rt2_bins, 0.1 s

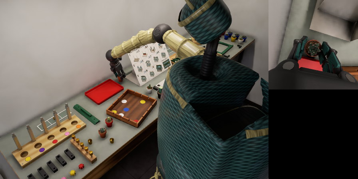R 958 -31 64, 11 -31 -94, -94 -33 0, 48. Base. Camera -468 555 1134, 70 -35 -62, -45 -89 0

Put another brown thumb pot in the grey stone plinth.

0 128 128 134 128 128 128 153 128 128 128
